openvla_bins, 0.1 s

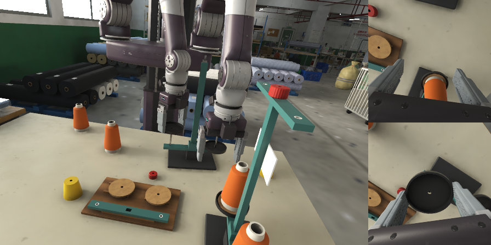R -43 10 724, -11 90 41, 71 -22 67, 84. L 95 93 562, -10 90 42, 99 6 11, 94. Base. Camera 460, 10 -90 -42

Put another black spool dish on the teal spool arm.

128 130 129 128 128 128 201 128 128 128 128 128 128 255 128 128 128
